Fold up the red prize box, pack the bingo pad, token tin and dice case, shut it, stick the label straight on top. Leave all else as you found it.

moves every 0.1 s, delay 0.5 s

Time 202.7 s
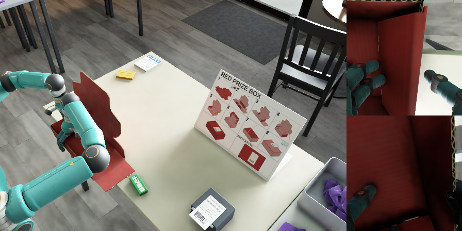C546 R397775471487599493417485446089t500447648i512554647m488553647e441719411 L387770497504600496432506573061t500538646i512455647m488465646e319734527

R500512498t500502504m500498499 L499503504t500496500i500504500m500506500
L499502503i500504500m500506500
R500513498t500505507m500499501 L498502503t500495499i500505499m500507499
Rt500505506m500499501 L498502504t500495499i500505499m500508499
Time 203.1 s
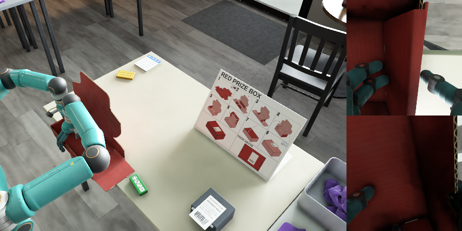C546 R397775471486599492418484446092t500446643i512554647m488556647e441719411 L386772498500600500432500573050t500532645i512461647m488470646e319730527

Rt500505506m500499502 Lt500494499i500505500m500510499
Rt500504505m500497502 Lt500495499i500504500m500511498
R500516497t500502503 Lt500495499i500505500m500513498
R500515497t500501500m500496500 L499502503t500494499i500506499m500515497
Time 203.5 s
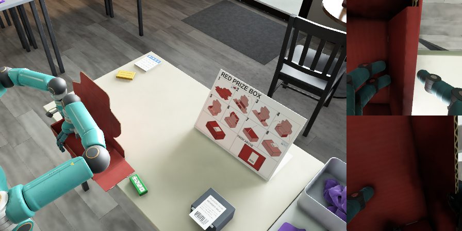C546 R397775471486599492418484446091t500446643i512554647m488555646e441719411 L385773498500600500432500573041t500527645i512465646m488473646e318729527

Rt500499496m500496499 L499501503t500494499i500506499m500516497
R500514498 L499500504t500494499i500507499m500516497
L498499504t500494498i500508498m500517496
L497499505t500495498i500509498m500519495
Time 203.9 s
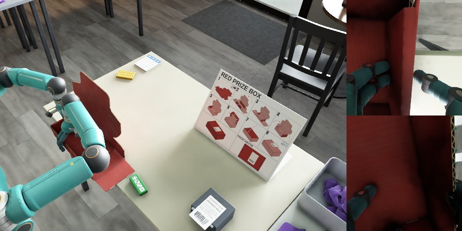C546 R397775471487599493417485446089t500448649i512554647m488555647e441718411 L385773499500600500432500574033t500521644i512470646m488472647e317729528

R500512498 Lt500495498
R500513497 L498499505t500494498i500509498m500520494
Li500510498m500521494
Lt500493497
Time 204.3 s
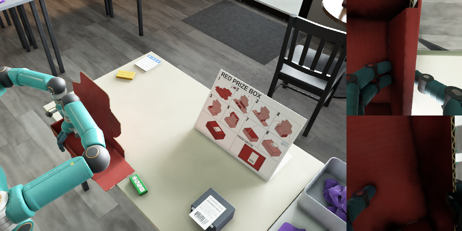C546 R397775471487599492418485445089t500447646i512554647m488552647e441719411 L385773498500600500432500574024t500515643i512474646m488475647e317729528

R501514497 Lt500493497i500511497m500522493
Lt500492496i500512496m500523492
Lt500491496
Li500513497m500524492
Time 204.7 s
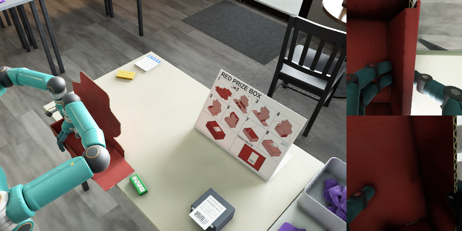C546 R397775471486599492418484445089t500446645i512554647m488552647e441719411 L385773499500600500432500574022t500513642i512474646m488475648e317728528

Lt500488495i500514496m500525492
Lt500487494i500513496m500524491
L499499503t500486494i500512497m500523492
Lt500486494i500511497m500522492
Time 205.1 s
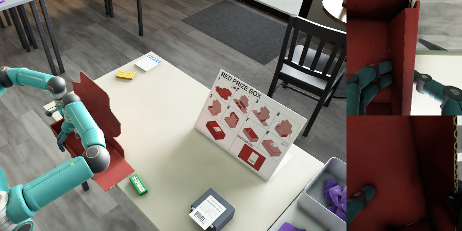C546 R397775471486599492418484445089t500447645i512554647m488552647e441719411 L385773499500600500432500574021t500513642i512475646m488475648e317728528

Lt500486493i500509497m500520492
Lt500485492i500510497m500521492
Lt500483491i500511496m500522491
L500502502m500523490
